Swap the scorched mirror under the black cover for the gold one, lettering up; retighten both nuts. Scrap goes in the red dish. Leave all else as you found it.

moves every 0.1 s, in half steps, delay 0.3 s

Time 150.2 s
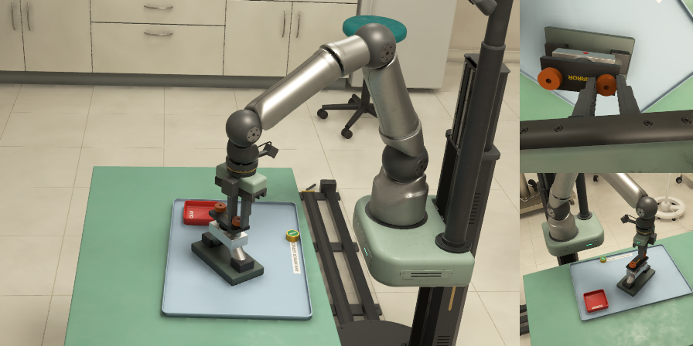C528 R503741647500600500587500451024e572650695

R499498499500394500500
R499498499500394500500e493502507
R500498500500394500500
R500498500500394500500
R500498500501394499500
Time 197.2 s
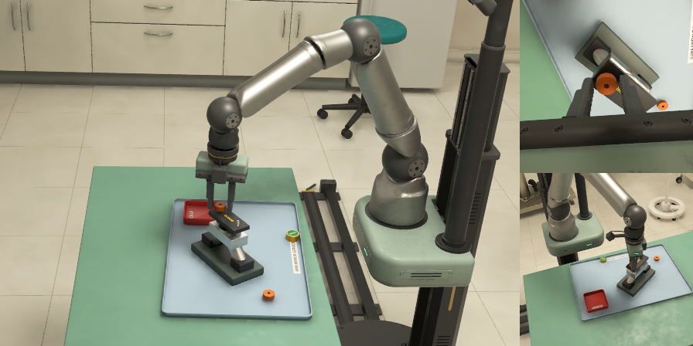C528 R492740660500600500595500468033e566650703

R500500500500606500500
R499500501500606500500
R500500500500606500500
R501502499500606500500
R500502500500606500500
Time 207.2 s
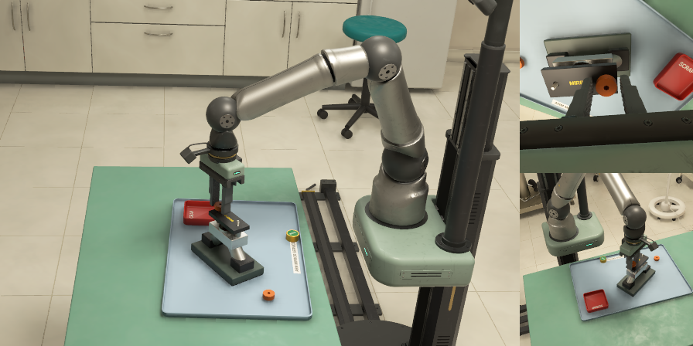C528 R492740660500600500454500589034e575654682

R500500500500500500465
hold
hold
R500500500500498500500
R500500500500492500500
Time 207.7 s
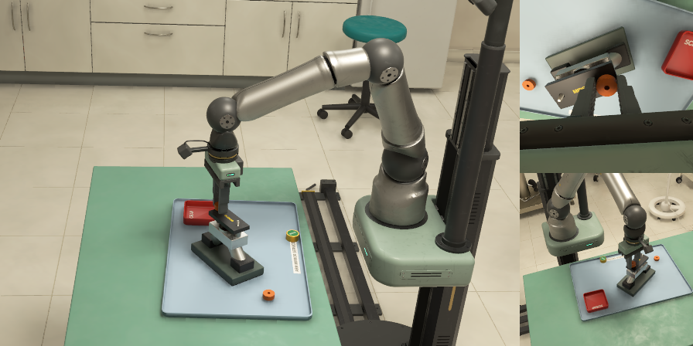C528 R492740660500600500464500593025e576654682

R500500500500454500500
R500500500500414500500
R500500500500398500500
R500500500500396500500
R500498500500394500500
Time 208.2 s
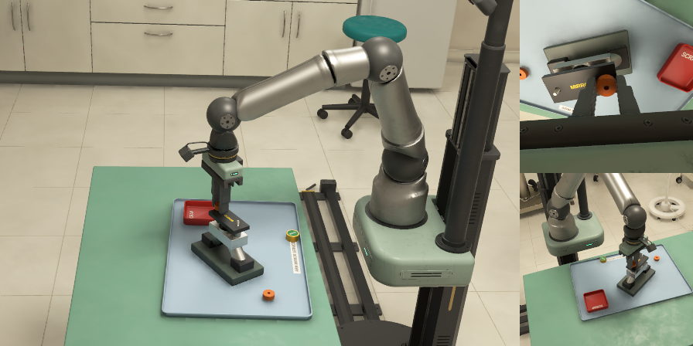C528 R492740660500600500435500576024e575653684

R500498500500394500500
R500498500500394500500
R500498500500394500500
R500498500500394500500
R500498500500394500500
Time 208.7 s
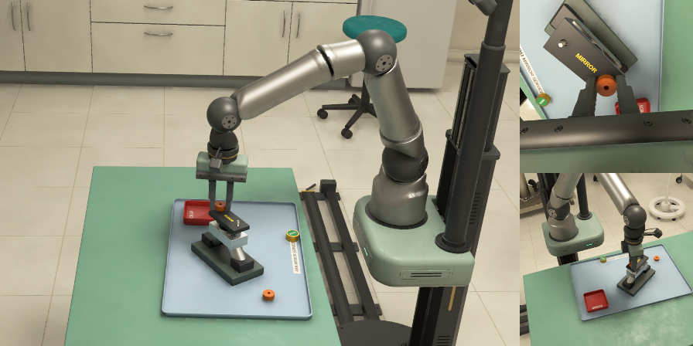C528 R492740660500600500401500486024e572651690

R499498501500394500500
R499498501500394500500
R499498499500394500500
R499498499500394500500
R499498499500394500500
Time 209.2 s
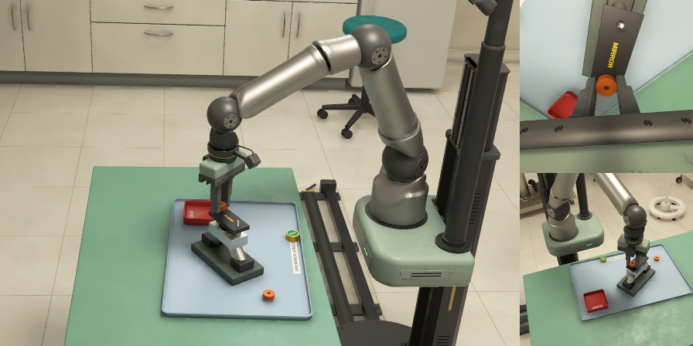C528 R492740660500600500459500409024e570650696

R499498499500394500500
R499498499500394500500e495500509
R499498499500394500500
R499498499500394500500
R499498499500394500500
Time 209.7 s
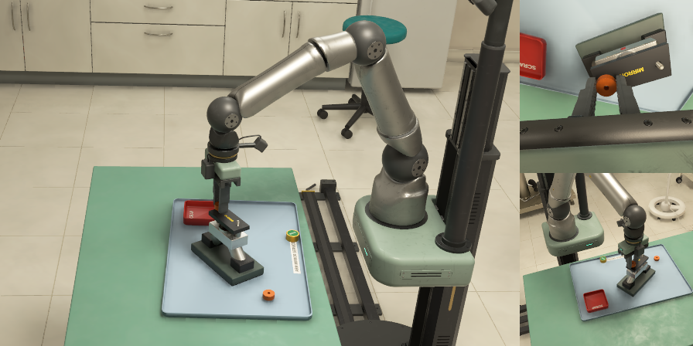C528 R492740661500600500556500417024e568650700

R499498499500394500500
R499498499500394500500
R499498499500394500500
R499498499500392500500
R499498499500394500500
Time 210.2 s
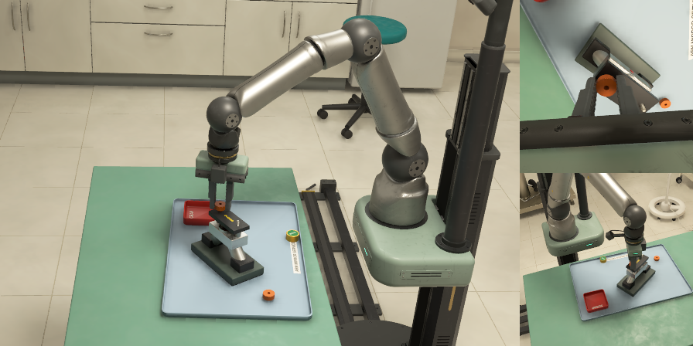C528 R492740661500600500600500503024e565650704

R500498497500394500500
R501496499500394500500
R501496499500394500500
R500496500500394500500
R500496500500394500500
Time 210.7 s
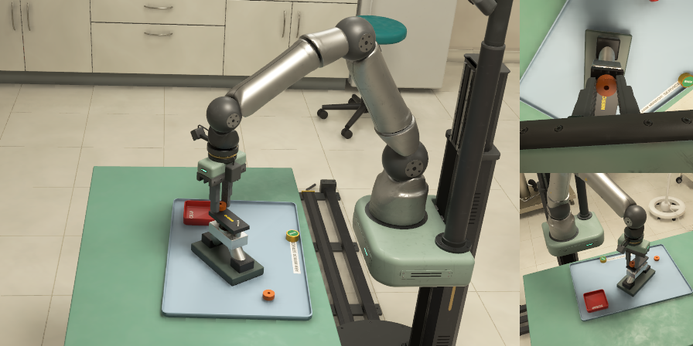C528 R492740661500600500551500586024e563651708

R500496500500394500500e493502513
R500500500499400499500
R501502499499438499500
R500502500500480500500
hold
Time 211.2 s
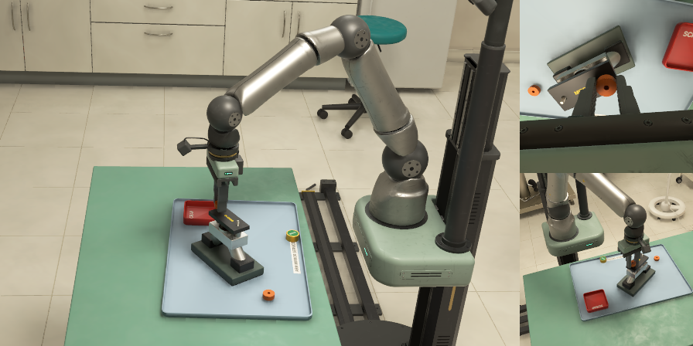C528 R492739660500600500456500590024e560651712

R500500500500500500500
hold
R500496500
R500484500500502500500
R503468500500506500500
R510462501500524500500
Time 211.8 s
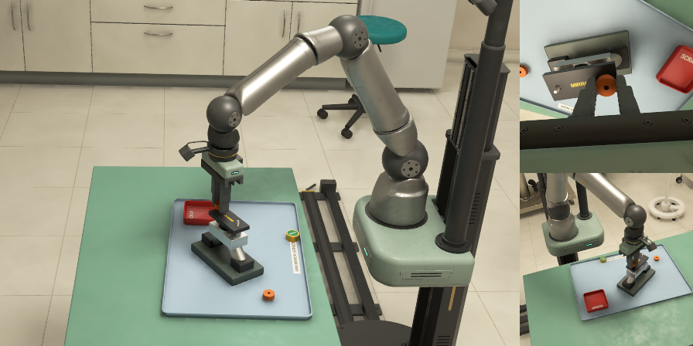C528 R492739660500600500448500585024e560651713

R517464499500548500500
R527478498500572500500
R532492497500590500500
R534500499501598499500
R537500499501600499500
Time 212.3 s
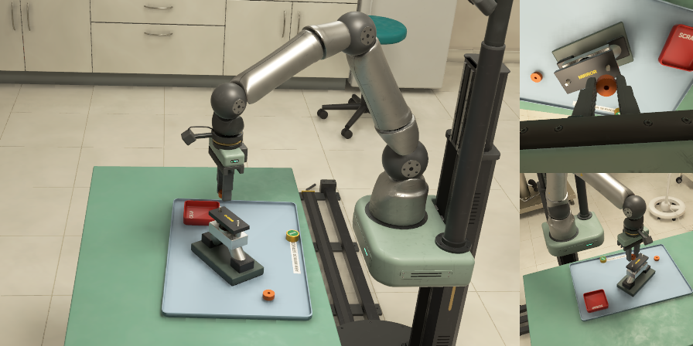C528 R496731660500600500480500598024e566648712

R537500499500600500500
R535500497500600500500
R535502497500600500500
R535506497500600500500
R537518499500600500500
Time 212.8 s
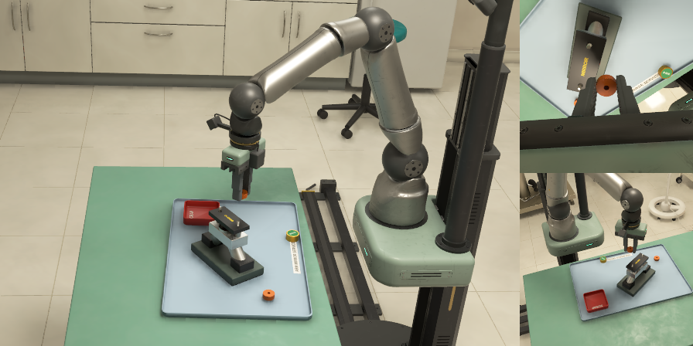C528 R505731660500600500568500574024e575645711

R535534497501600499500
R535554497501602499500
R534570499500602500500
R537578499500600500500
R535582497499596501500
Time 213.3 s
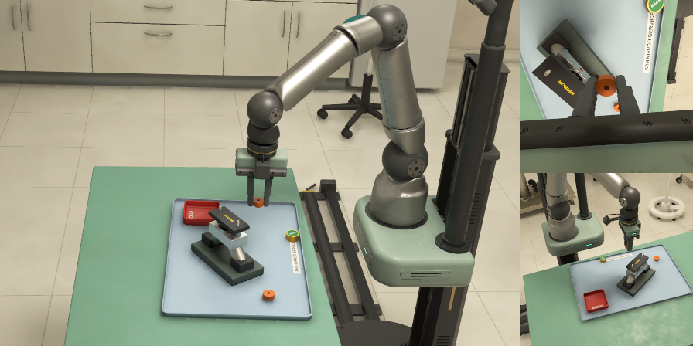C528 R515739659500600501599500487024e580643709

R528584499500582500500
R523580499500562500500
R511572500500536500500
R506560500499514501500
R501542501
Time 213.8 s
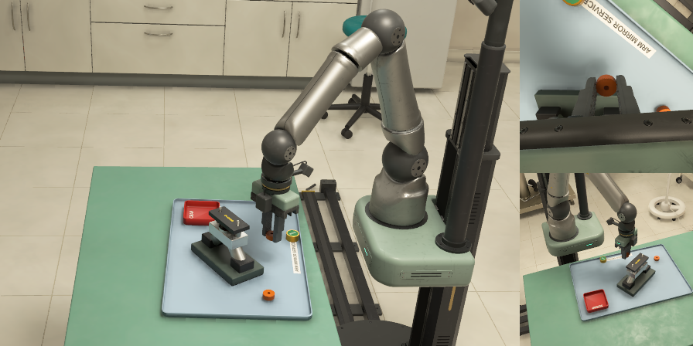C528 R524761658500600501559500419024e577645703

R500524500
R500512500
hold
hold
R500502500501500499513
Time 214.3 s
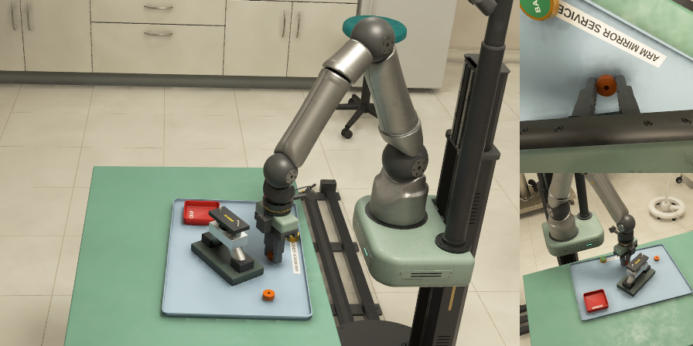C528 R524771658500600500554500416025e572648700

hold
hold
hold
R500490500
R500474500
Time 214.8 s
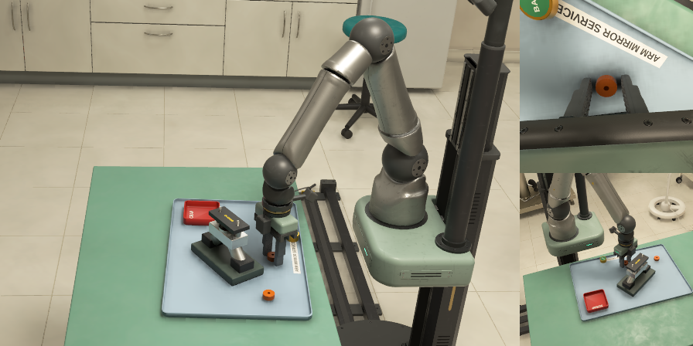C528 R524772658500600500554500416037e572648700

R499452499500496497500
R494428497503486494500
R486412498511470488507
R477408498519450482500
R469410496526432478510
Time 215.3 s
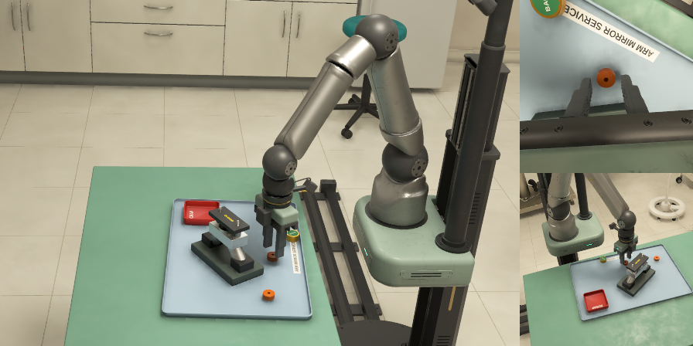C528 R524761658502600501558500419037e576646703

R462410497533422476500
R456426498539420481505
R453450498542420487500
R450472498544418494505e478530447
R446488497543418501500
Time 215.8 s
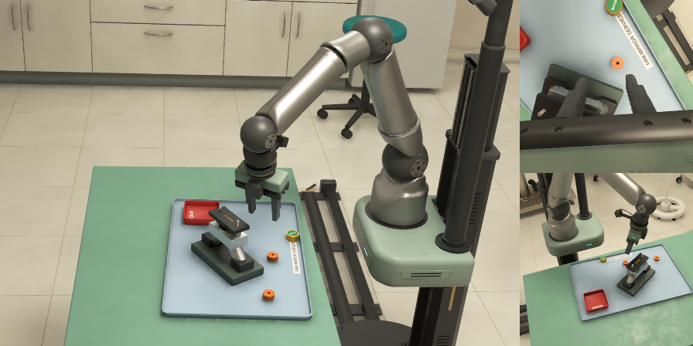C528 R515737658510594531595500468054e569650698

R446494491541420508505
R446496491540424513500
R456496489532436513500
R468496490520456511500
R483498495510476507500
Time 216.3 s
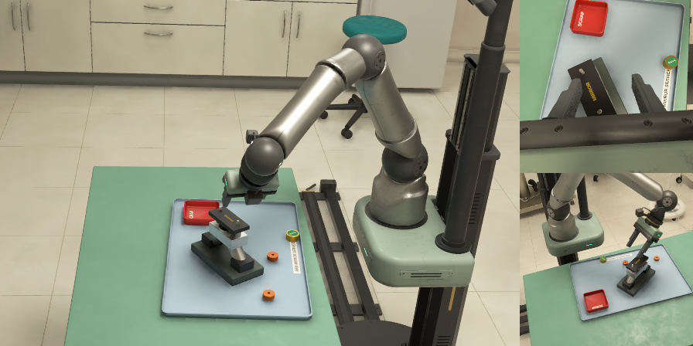C528 R501733656473575561591500541064e567655688

R493502499504490504500
hold
hold
hold
R500508500
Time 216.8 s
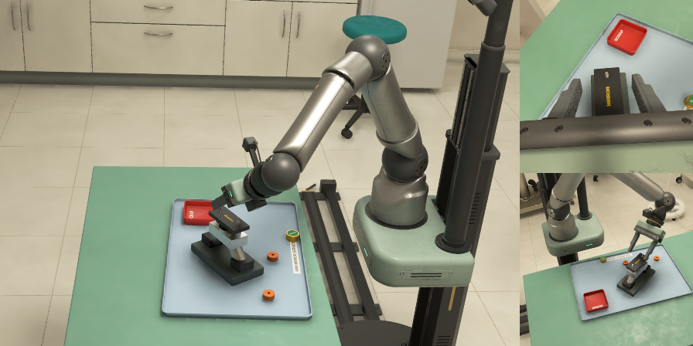C528 R496732655455566560580500560064e569654687

R500520500
R500534500
R500542500
R500536500
R500524500500500500460
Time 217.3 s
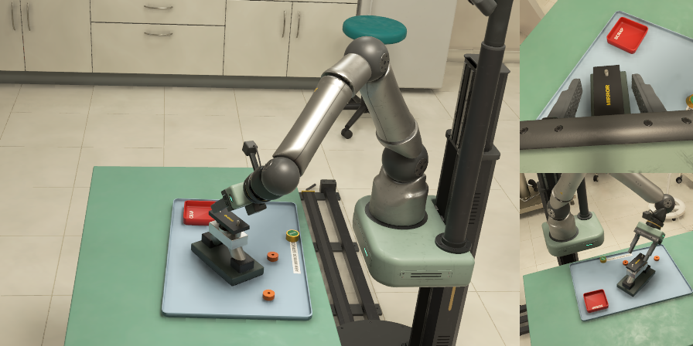C528 R496736655455566560580500560064e568655686

R501512499500500500460
R500504500500500500460
R500502500499500499490
R500500500500500500490
R500484500500500500490
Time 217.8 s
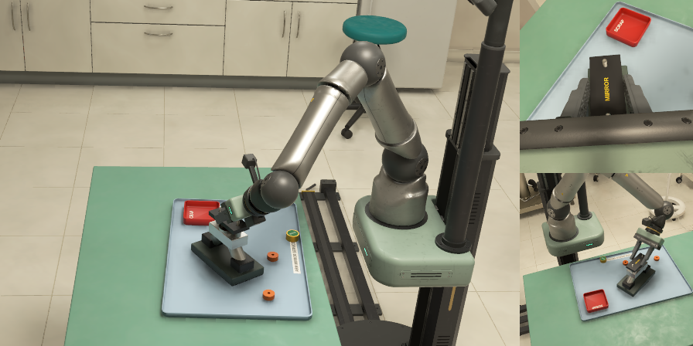C528 R496742655455566560580500560043e566657684

R499462499
R490438488
R479434473
R461466448
R446512429
R439552422
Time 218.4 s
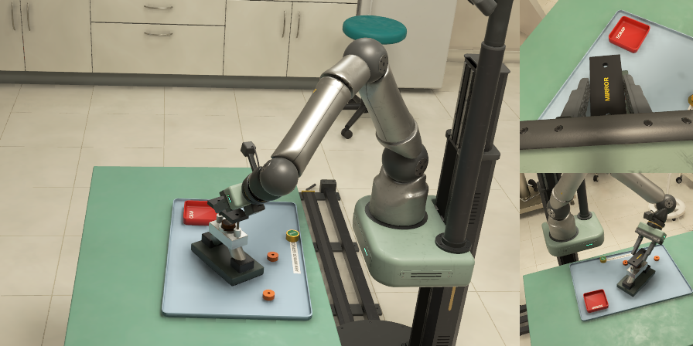C528 R494730652456567560580500560043e568656685

R443574429
R460586446
R476590470
R491590489
R497592497
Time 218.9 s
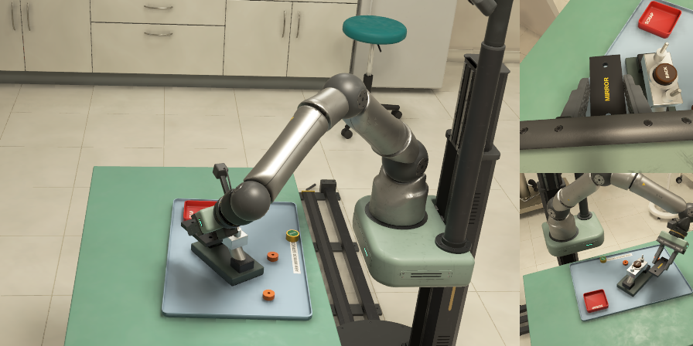C528 R480744634456566560581499559043e555675669

R500582500
R500568500
R501546499
R501528499
R500512500
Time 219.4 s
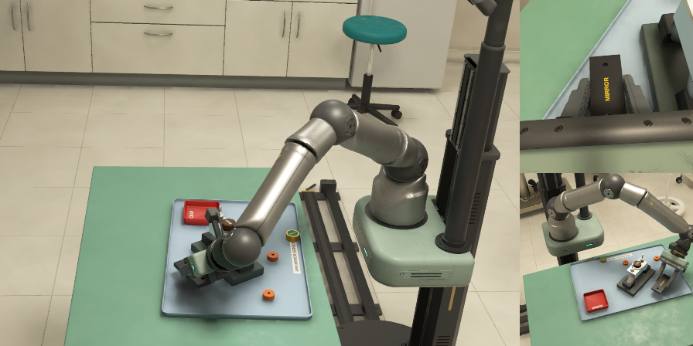C528 R479766633456566560580500559043e550686663

hold
hold
R500504500500500500513
hold
hold
hold
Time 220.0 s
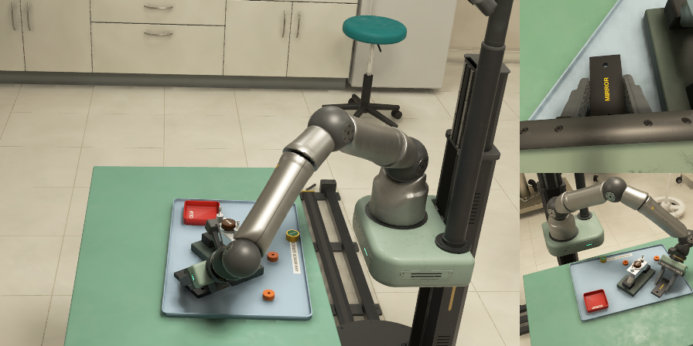C528 R479770632455566560580500560044e550688663

R499490501
R500476500
R500454500
R500430500
R503416503
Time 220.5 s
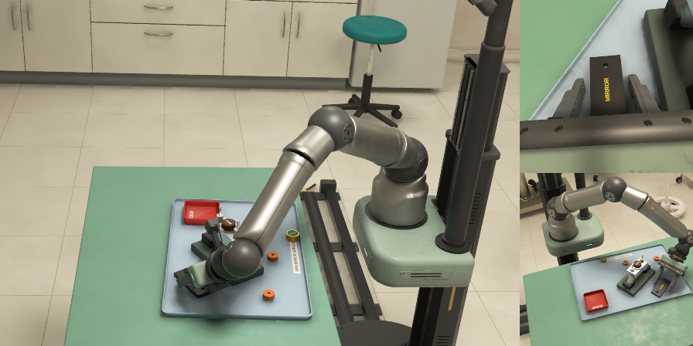C528 R479768633455566560580500560056e550686663

R507412510499500499500
R518412525499500499496
R533410544499500499500
R548414560499500499500
R555420573499500499497
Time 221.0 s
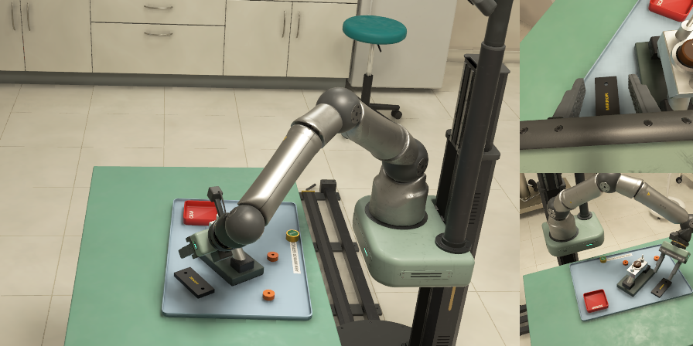C528 R481746635456567559580500560051e555674670

R554446571499500499496
R546488559499502499500
R530518538500502497500
R515524519
R506518505
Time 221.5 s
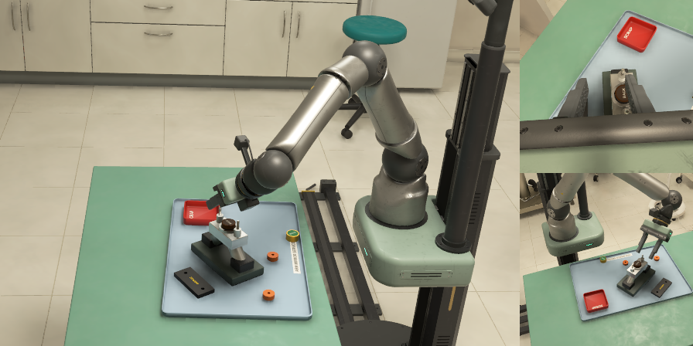C528 R494730652456569558580501560048e569655686

R501510501
hold
hold
hold
R500506500
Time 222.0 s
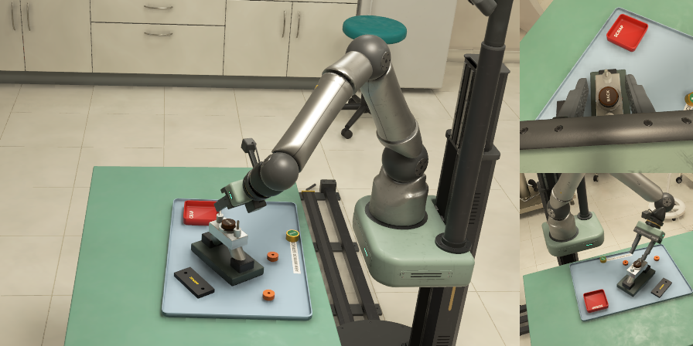C528 R496734655457569558580500560048e569654687

R500512500
R500524500
R500534500
R499538499
R500536500
R500528500
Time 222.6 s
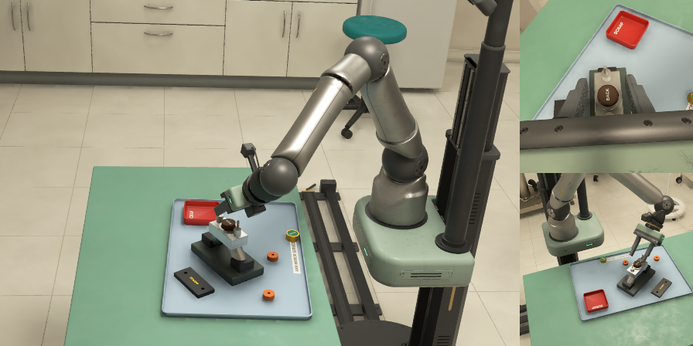C528 R496739655457569558580500560048e568655686

R500518500500500500494
hold
R500502500500500500494
hold
R500500500500500500494
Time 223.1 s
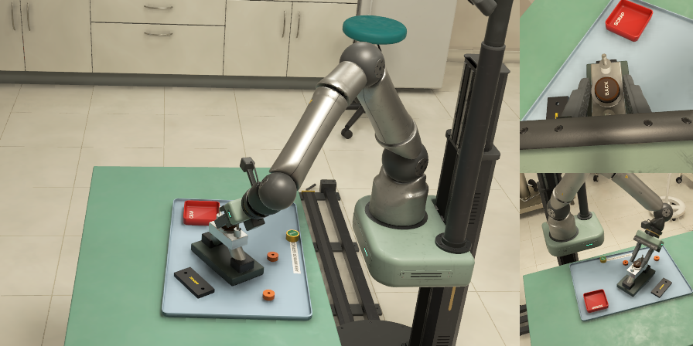C528 R496745655457569559580500560042e566657684

hold
R500500500500500500494
hold
R500496500
R500480500
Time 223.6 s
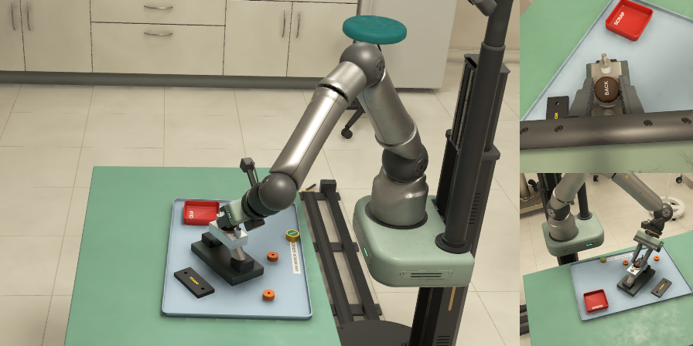C528 R496745655457569558580500560031e566657684

R499460501
R499436504
R496422510500498500500
R489438536500496500500
R478468562500492500500
R468492585500490500500
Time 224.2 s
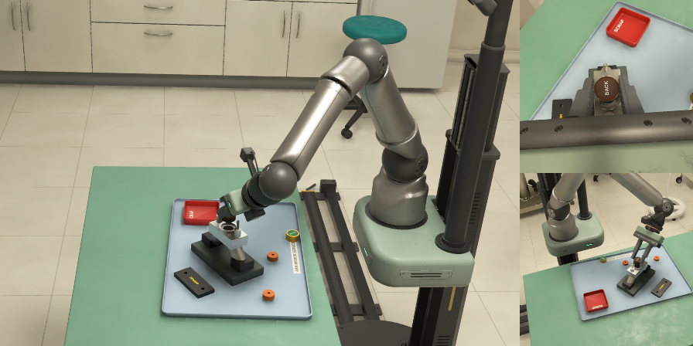C528 R496735656457569558580500560031e570653688

R464506598500488500500
R462532606500488500500
R462556606500486500500
R463574605500486500500
R464584601500488500500
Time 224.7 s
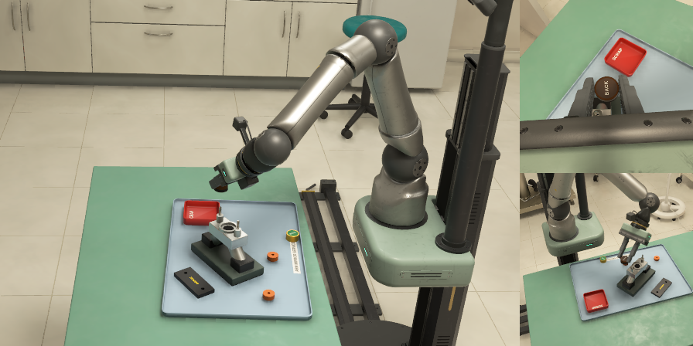C528 R489730676452569554575500567031e575647701

R472588580500490500500
R480584557500492500500
R490562532
R498538509
R500518500
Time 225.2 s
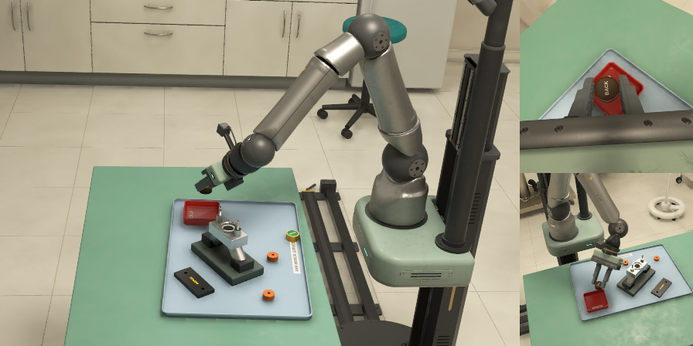C528 R480752702446569549567500574031e567649704

hold
hold
hold
R498504496
R498512493
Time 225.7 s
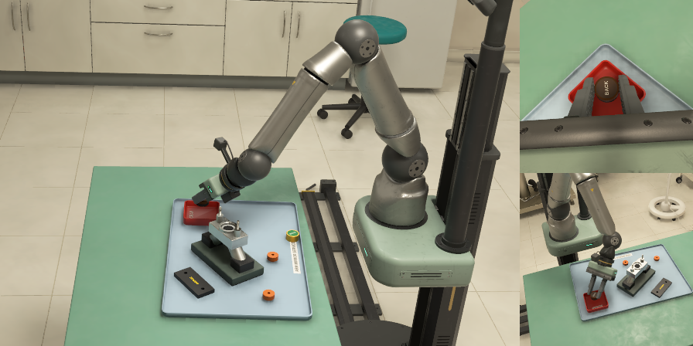C528 R479759705446569548566500575031e564651703

R498528493
R499538499
R500534500
R500522500500500500510
R500510500500500500508
R500500500
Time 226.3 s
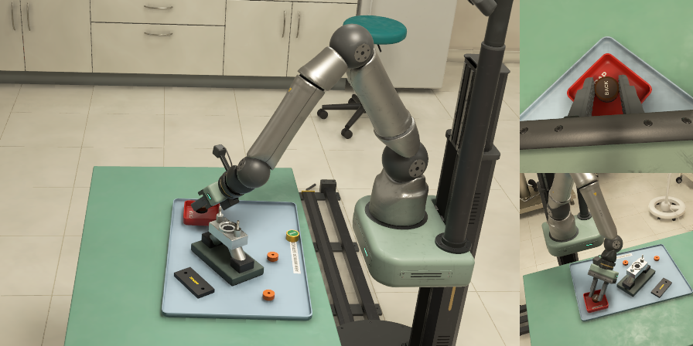C528 R478766704446569548566500575031e560654700

R501482501
R503462500
R515440495496496496500
R531428487491490489503
R561448478484484479500
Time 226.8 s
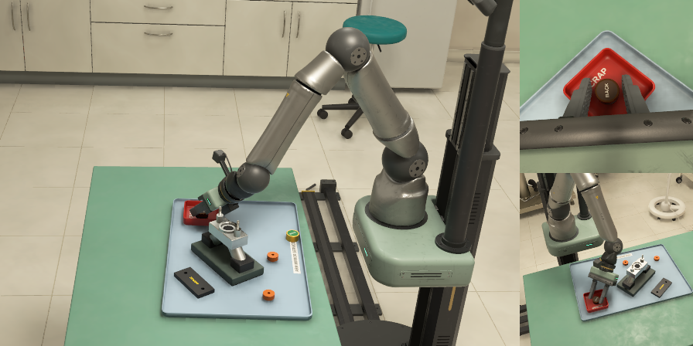C528 R478765704446569548566500575039e562653701

R588478464477478468504
R604496458476472461500
R612504459476470459500
R614506459477472457500
R614510459480472454504
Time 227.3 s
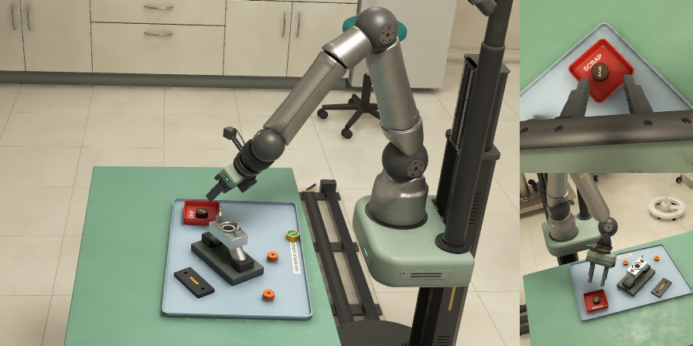C528 R494753697454584530554500584044e582642713

R613522460483472454500
R605534463486474460500
R580536473490480466500
R550532484493486478500
R525520493497494489500
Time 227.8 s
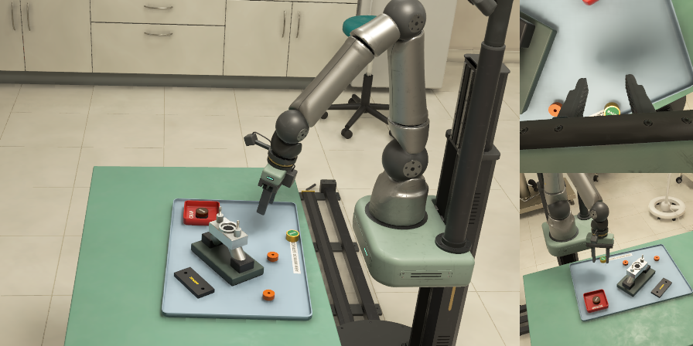C528 R525756686487599504530500595048e593640718

R508506497
hold
R500500500
R500502500
R500508500
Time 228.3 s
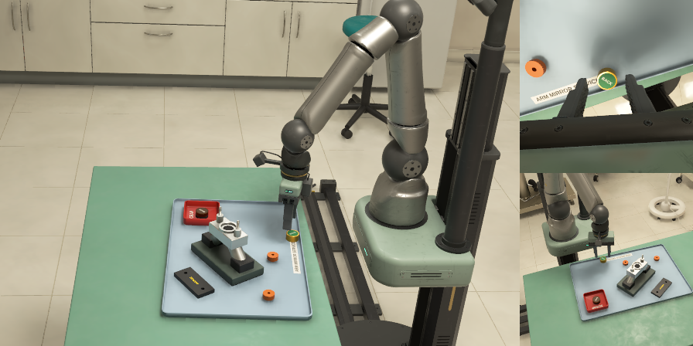C528 R534761683500600500522500598048e590640717

R500516500
R501530501
R501540501
R500534500
R500522500500500500494
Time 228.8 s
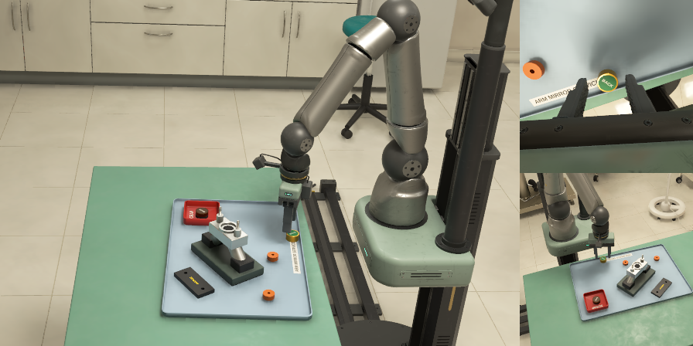C528 R534765683500600500522500598048e587641716

hold
R500502500500500500494
hold
R500500500500498500494
R500500500
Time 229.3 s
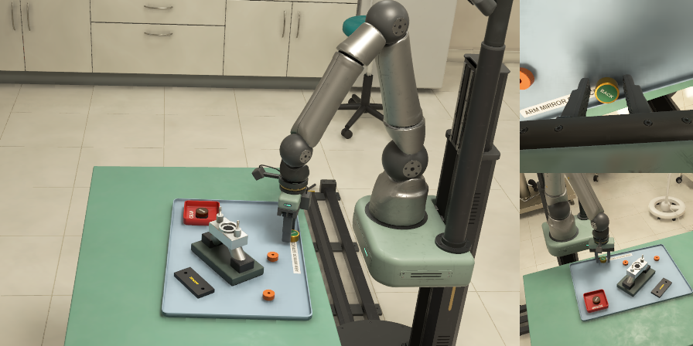C528 R534770683500600500522500598036e582642715

R500500500500500500494
hold
R500496500
R500480500
R497460497500502500500
